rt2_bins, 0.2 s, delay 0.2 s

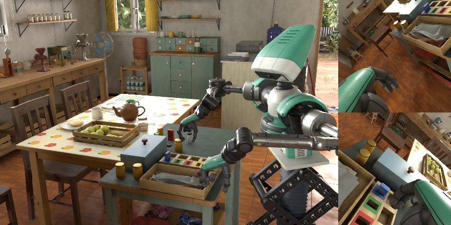R 462 -118 966, 1 0 -100, 92 -39 1, 36, tips 15 21 124, 24 73 125, 6 73 125, -10 40 66, -21 38 59. L 412 416 1003, 0 -1 -100, -78 63 0, 57, tips 15 -11 124, 24 -83 125, 6 -83 125, -10 -40 66, -22 -39 59. Base. Camera 591 1484 1594, -2 -96 -29, -100 3 -2

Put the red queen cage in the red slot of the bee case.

0 133 110 130 128 128 114 158 128 128 128 128 128 128 128 128 128 128 128 128 128 128 128 128 128 128 128 128 128 103 128 128 128 128 128 128 128 128 128 128 128 128 128 128 128 128 128 128
